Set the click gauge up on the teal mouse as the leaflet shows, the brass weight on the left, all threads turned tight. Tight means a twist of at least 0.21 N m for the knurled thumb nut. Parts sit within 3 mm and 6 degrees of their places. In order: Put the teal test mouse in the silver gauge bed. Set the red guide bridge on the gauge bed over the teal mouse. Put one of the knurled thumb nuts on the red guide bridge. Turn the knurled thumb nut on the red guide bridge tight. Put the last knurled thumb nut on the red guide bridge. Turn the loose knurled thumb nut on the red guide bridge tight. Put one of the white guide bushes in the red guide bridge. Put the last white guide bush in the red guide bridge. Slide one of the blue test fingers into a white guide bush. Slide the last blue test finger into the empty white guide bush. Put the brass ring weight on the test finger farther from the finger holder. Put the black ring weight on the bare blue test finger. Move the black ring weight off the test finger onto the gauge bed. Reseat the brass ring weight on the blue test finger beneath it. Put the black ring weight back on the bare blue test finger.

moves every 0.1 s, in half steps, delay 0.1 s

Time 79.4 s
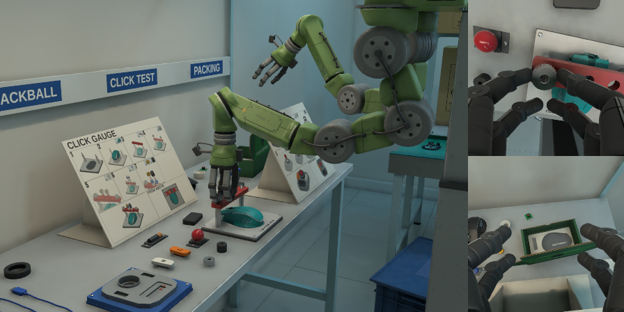C515 R528547716443574535553500585074t518455646i518545647m482545647r482455647e599556654 L493612575500600500530500595023t518518647i518479647m482490644r482509644e562566544

L493500486501592498500
L489500485501610498500
L487498487500612500500
L486500491500612500500
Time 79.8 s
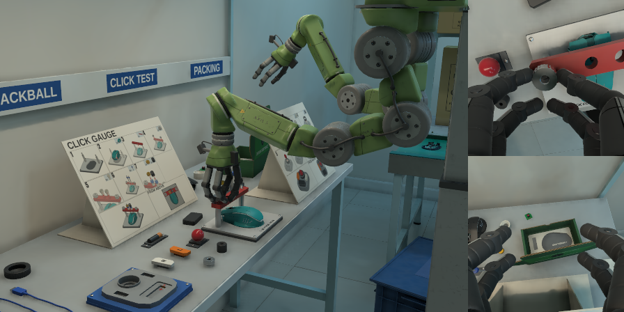C515 R528547716443574535553500585074t518455646i518545647m482545647r482455647e599556654 L492613573500600500575499566022t519518647i518479646m482490644r482509644e560568544

L484500494500610500500
L483498496502612501500
L483498499502612501500e482502506
L483498504499612502500
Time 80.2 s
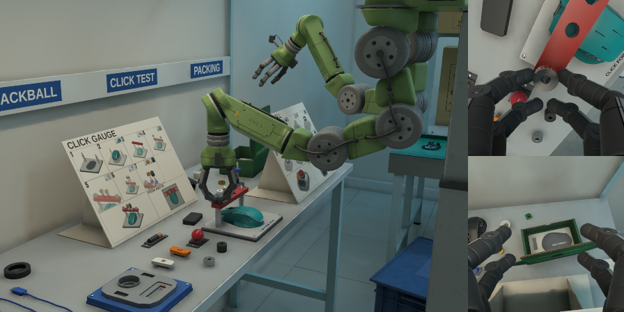C515 R528547716443574535553500585074t518455646i518545647m482545647r482455647e599556654 L489613572501600500599500489022t519518647i518480646m482490644r482509644e557571544

L485500509499612502500t500492497i500507498
L488498511502610501500e484502510
L490498512502610501500m500501500r500499500e486498507
L493498515502612501500t499491497i500508497e488496508
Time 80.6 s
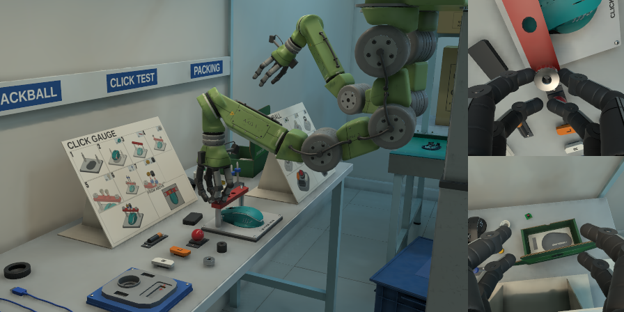C515 R528547716443574535553500585074t518455646i518545647m482545647r482455647e599556654 L486613574500600500558500419022t519519647i518481646m482490644r482509644e554571546

L496498517500612500500m500502499e491498508
L500498518500612500500e492498509
L503498518502612501500e496500507
L506498518502612501500e502500504
